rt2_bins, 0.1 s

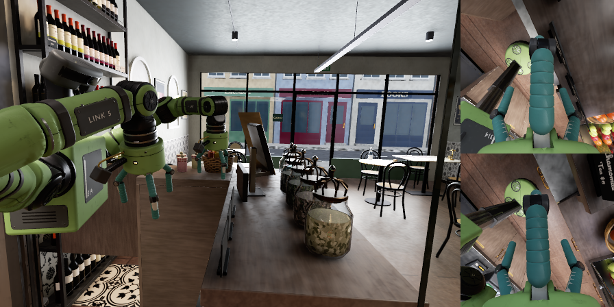R 317 -235 138, 6 27 -96, 97 -23 0, 102. L 497 64 136, 4 14 -99, 97 -23 0, 102. Camera 394 -803 329, 17 98 -14, 99 -17 2

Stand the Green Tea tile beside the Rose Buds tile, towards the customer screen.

0 128 128 128 128 128 128 0 127 128 128 128 128 128 0
